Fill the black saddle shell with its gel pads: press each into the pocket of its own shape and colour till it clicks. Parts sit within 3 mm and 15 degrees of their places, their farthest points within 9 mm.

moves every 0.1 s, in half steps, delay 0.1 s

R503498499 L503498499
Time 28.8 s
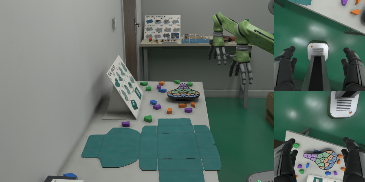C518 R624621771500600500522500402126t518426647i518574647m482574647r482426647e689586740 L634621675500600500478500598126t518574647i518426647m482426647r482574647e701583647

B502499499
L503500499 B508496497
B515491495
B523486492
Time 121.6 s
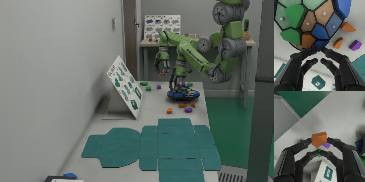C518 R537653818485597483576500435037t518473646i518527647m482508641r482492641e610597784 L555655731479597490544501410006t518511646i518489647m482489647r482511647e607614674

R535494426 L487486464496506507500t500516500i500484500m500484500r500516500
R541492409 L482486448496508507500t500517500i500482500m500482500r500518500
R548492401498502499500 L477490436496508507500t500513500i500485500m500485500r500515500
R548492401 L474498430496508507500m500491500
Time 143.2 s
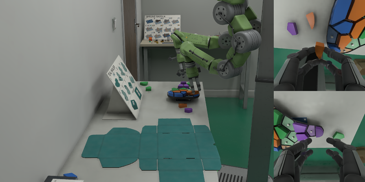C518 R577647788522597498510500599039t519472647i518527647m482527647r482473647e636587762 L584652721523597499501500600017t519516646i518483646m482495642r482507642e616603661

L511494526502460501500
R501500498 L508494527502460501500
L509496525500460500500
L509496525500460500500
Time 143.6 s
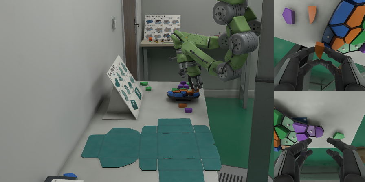C518 R577647788523597498510500600040t519472647i518528647m482528647r482472647e635587762 L586651727521597506472500596017t519516646i518483646m482495642r482507642e615607661

L509496525500460500500
L509496525501460498500
L508498527500460500500
L509498525502460501500
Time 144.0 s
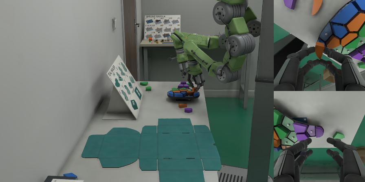C518 R577647788523597498510500600040t519472647i518528647m482528647r482472647e635587762 L587651733519597512446500584017t519516646i518483646m482495642r482507642e614610662

L508498524502460501500
L508498524500460500500
L508500524500460500500
L508500524500460500500
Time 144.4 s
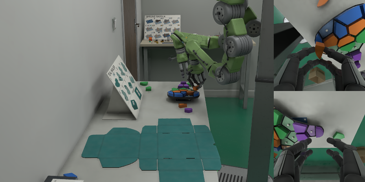C518 R577647788523597498510500600040t519472647i518528647m482528647r482472647e635587762 L589650738514598517424500565017t519516646i518483646m482495642r482507642e614612662

L506502523500460500500
L506502523502460501500
L506504523502460501500
L507506522500460500500
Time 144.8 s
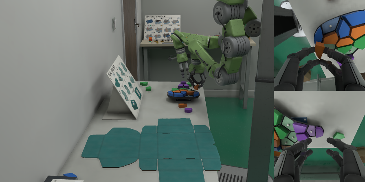C518 R577648788523597498510500600040t519472647i518528647m482528647r482472647e635587762 L590651744509597521409500541017t519516646i518483646m482495642r482507642e613613663

L505508516501460498500
L502508513501462498500
L501506507500466500500
L501504503500474500500
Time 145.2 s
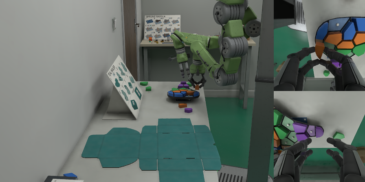C518 R577648788523597498510500600040t519472647i518528647m482528647r482472647e635587762 L590653747504597522401500514017t519516646i518483646m482495642r482507642e612615664

L500500500
hold
hold
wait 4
R504498497
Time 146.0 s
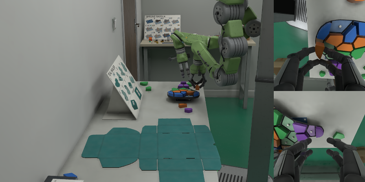C518 R577648788523597498510500600040t519472647i518528647m482528647r482472647e635587762 L590653748502597522400500506017t519516646i518483646m482495642r482507642e612615664

L504498497
hold
hold
L501500498
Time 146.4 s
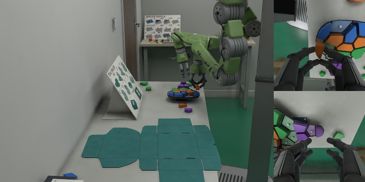C518 R578647787523597498510500600040t519472647i518528647m482528647r482472647e636587762 L590653748502597522400500506017t519516646i518483646m482495642r482507642e612615664

L501502498499498502500
L501510498
L502518501500496500500
L502520501
L501518498t500490496i500515494m500506497r500493497
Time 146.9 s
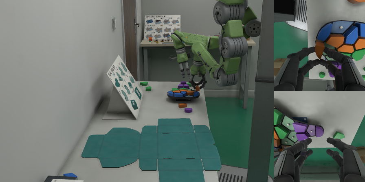C518 R578647787523597498510500600040t519472647i518528647m482528647r482472647e636587762 L590655748501598522400500504017t519516646i518483646m482495642r482507642e612615663

L502514496t500497499i500505498m500502499r500498499
L501512498t500501500i500499500m500499500r500501500
Lt500501500i500499500m500499500r500501500
Lt500502500i500499500m500498500r500502500
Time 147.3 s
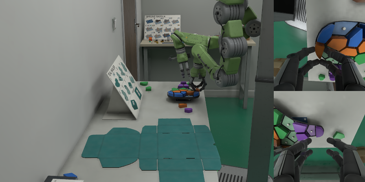C518 R578647787523597498510500600040t519472647i518528647m482528647r482472647e636587762 L590659748501598522400500503019t519517646i518482646m482494642r482508643e613616663

Lt500502500i500498500m500498500r500502500
L501498498t500503500i500497500m500497500r500503500
L501484498t500502500i500498500m500495501r500505501
L501472498t500498500i500503500m500495504r500505504
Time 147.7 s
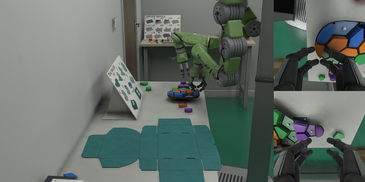C518 R578647787523597498510500600040t519472647i518528647m482528647r482472647e636587762 L590659748501598522400500503024t519520646i518480646m482492642r482510643e613616663

L503476499t500496500i500505500r500502503
Lt500496500m500499503
L500498500500490500500t500496500i500505500m500503501r500497501
L499500502502478501500t500496500i500505500m500504500r500496500
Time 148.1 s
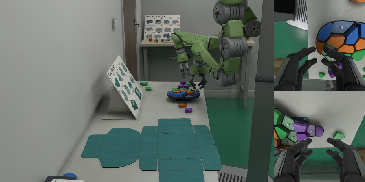C518 R578647787523597498510500600040t519472647i518528647m482528647r482472647e636587762 L590655748501597522400500503018t519517646i518483646m482487646r482514646e612615663

L498502504502472501500t500496500i500505500m500505500r500496500
L498504504500474500500t500496500i500505500m500505500r500495500
L500508500500484500500t500496500i500505500m500505500r500496500
L501514498t500496500i500505500m500504500r500496500
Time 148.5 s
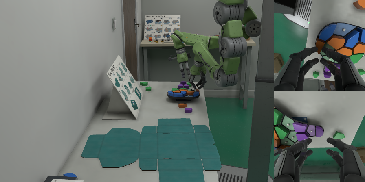C518 R578647787523597498510500600040t519472647i518528647m482528647r482472647e636587762 L589655749497597523401500486008t519513646i518488647m482492647r482510646e612615663

L502522496t500496500i500505500m500503500r500496500
L501530494t500501500
L502532492i500501502
L499534493t500495498i500500501m500507497r500494497
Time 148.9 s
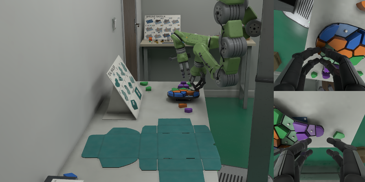C518 R578647787522597498510500600040t519472647i518528647m482528647r482472647e636587762 L589657749496597523401500484000t519511647i518496644m482494647r482507647e613616663

R497500501 L497534492t500489496i500507497m500514493r500487493
L497530492t500487495i500510496m500517491r500484491
L501506494t500491497i500506498m500512494r500489494
L504484497t500498500i500497502m500502498r500499498
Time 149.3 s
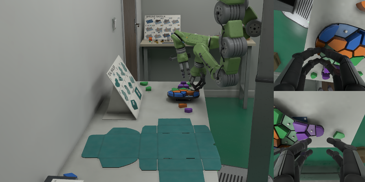C518 R578647787522597498510500600040t519472647i518528647m482528647r482472647e636587762 L589657749495597523401499484000t518510645i518498642m482495647r482506646e612616663

L504478497t501502501i500491504m500495500r500505500
Lm500494500
L504496497
Lr500502501
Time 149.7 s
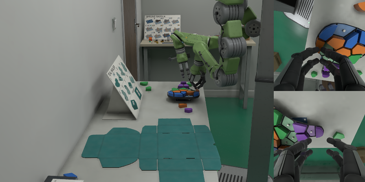C518 R577647788523597498510500600040t519472647i518528647m482528647r482472647e636587762 L589655748496597522401500484003t518510646i518491646m482492646r482509646e612615663

hold
hold
hold
L500500500
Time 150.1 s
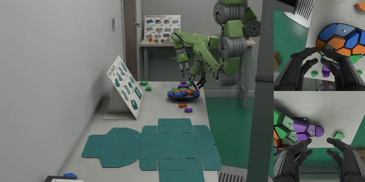C518 R577647787523597498510500600040t519472647i518528647m482528647r482472647e636587762 L589655749496597523401500484006t519511646i518489647m482489647r482511647e612615663

hold
hold
hold
R488490514500512500500 L501478498
R475478534500526500500 L501452498
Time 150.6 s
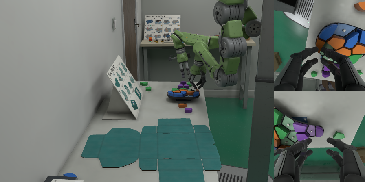C518 R577647788523597498511500599040t519472647i518528647m482528647r482472647e636587762 L589654749496597522401500484006t519511646i518489647m482489647r482511647e612615664

R466468559500536500500 L500426500
R466466577500538500500 L500418500
R473466590500540500500 L502436501
R485468596502540501500 L503468499
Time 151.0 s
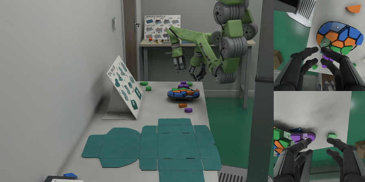C518 R570641801522597491535500594040t519472647i518528647m482528647r482472647e626584769 L589640749496597523401500484006t519511646i518489647m482489647r482511647e611613667

R501474598502540501500e470474552 L503490499e498498504
R512478597502540501500e481470553 Le499502502
R525482594502538501500e488474553
R535486593502538501500e497486553
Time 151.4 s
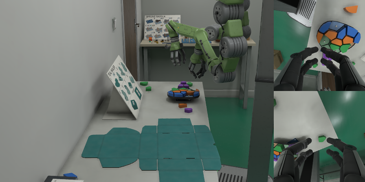C518 R570636821518597485561500579040t519472647i518528647m482528647r482472647e619579780 L589637749496597523401500484006t519511646i518489647m482489647r482511647e611612669

R546492588502538501500e507494547
R556496582502540501500
R570500569503540499500
R580506554503538499500e534498520 Le500502500
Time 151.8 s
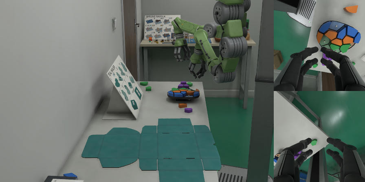C518 R580635840513597481581501559040t519472647i518528647m482528647r482472647e620576790 L589637749496597523401500484006t519511646i518489647m482489647r482511647e611612669

R574510532503536499500e535502507
R558508515500532500500 L502498496
R533504502500518500500
hold
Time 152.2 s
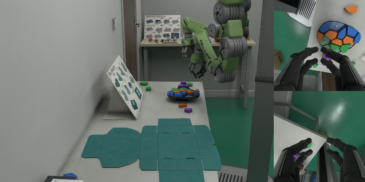C518 R594637846508597478593501537040t519472647i518528647m482528647r482472647e627577793 L589637749496597523401500484006t519511646i518489647m482489647r482511647e611613669

R501500498501500498500
R498498499
hold
R502498496
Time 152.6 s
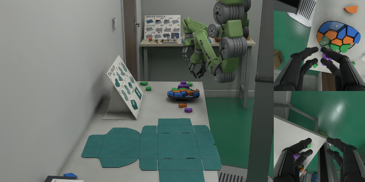C518 R594637846508597479593500536040t519472647i518528647m482528647r482472647e627577793 L589637749496597523401500484006t519511646i518489647m482489647r482511647e611612669

hold
L503498495
L503498495
hold
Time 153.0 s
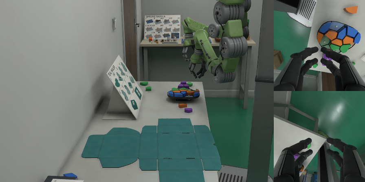C518 R594637846508597479593500536040t519472647i518528647m482528647r482472647e627577793 L589637749496597523401500484006t519511646i518489647m482489647r482511647e611612669

hold
B500502500
B502509501
B504518503
B506529504
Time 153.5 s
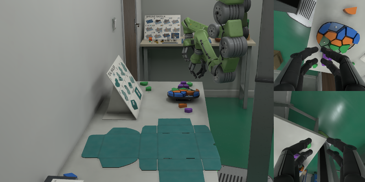C518 R593638845508597478593500537040t519472647i518528647m482528647r482472647e627577791 L588637747496597522401499484006t519511646i518489647m482489647r482511647e610612668

B508538505
B510547506
B512554508
B513560508
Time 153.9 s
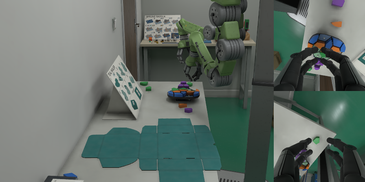C518 R581637829509597479592500538040t519472647i518528647m482528647r482472647e617577778 L578637731496597522402500482006t519511646i518489647m482489647r482511647e603612654

B514564509
B514567509
B514570510
B514570509
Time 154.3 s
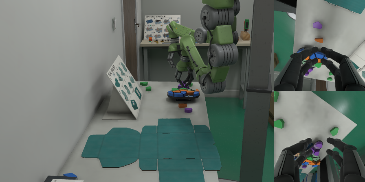C518 R563637804509597479591500541040t519472647i518528647m482528647r482472647e601577755 L562637706495597522402500480006t519511646i518489647m482489647r482511647e589612631

B514568509
B514565509
B513561509
B512555508
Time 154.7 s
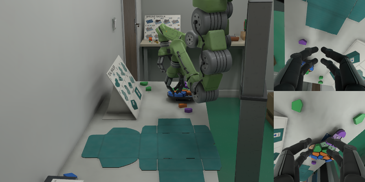C518 R545637777510597480590500543040t519472647i518528647m482528647r482472647e584577729 L546637679495597522403500477006t519511646i518489647m482489647r482511647e575612605

B510549506
B508541505
B507532504
B505523503
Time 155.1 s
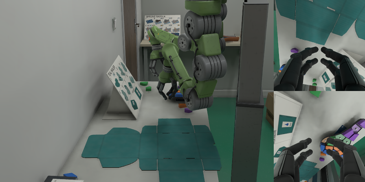C518 R532637758511597480589500545040t519472647i518528647m482528647r482472647e572577710 L536637660494597522403500475006t519511646i518489647m482489647r482511647e566612585

B503513502
hold
hold
hold
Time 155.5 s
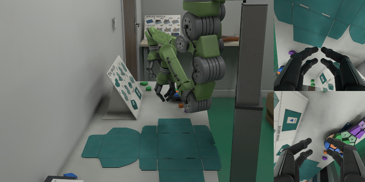C518 R529637753511597480589500545040t519472647i518528647m482528647r482472647e568577704 L534637656494597522403500475006t519511646i518489647m482489647r482511647e563612579

hold
hold
hold
hold
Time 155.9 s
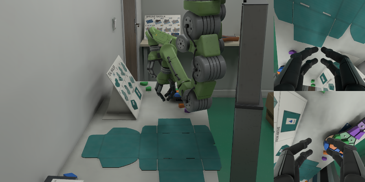C518 R530637754510597479589500545040t519472647i518528647m482528647r482472647e568577704 L534637657494597522403500475006t519511646i518489647m482489647r482511647e563612579

hold
hold
hold
R501508498e500510500 L501508498e500510500
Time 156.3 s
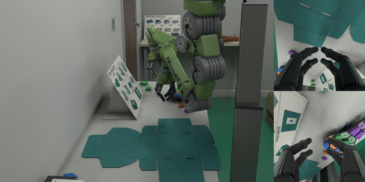C518 R530637754510597480589500545040t519472647i518528647m482528647r482472647e568577704 L534637656494597522403500475006t519511646i518489647m482489647r482511647e563612579

R500522496e500526500 L500524496e500526500
R500538496e500540500 L500540496e500540500
R501542498e500544500 L501544498e500544500
R501536498e499538502 L501538498e499540502
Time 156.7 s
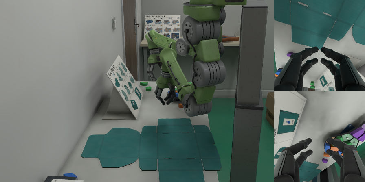C518 R530645754511597480589500545040t519472647i518528647m482528647r482472647e568585704 L534645656494597522403500475006t519511646i518489647m482489647r482511647e563619579

R501520498e500524500 L501522498e499526502
hold
hold
hold
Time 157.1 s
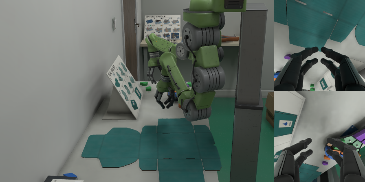C518 R530647754510597480589500545040t519472647i518528647m482528647r482472647e568588704 L534647656494597522403500475006t519511646i518489647m482489647r482511647e563623579

hold
hold
R519498515504510500500t500497500i500503500m500503500r500497500 L478498491500496500500t500506500i500494500m500494500r500506500
R537494533511522501500 L454498480500494500500t500511500i500488500m500489500r500511500
R557494550513528500500t500497500i500503500m500503500r500497500 L428498464500492500500t500515500i500484500m500485500r500515500
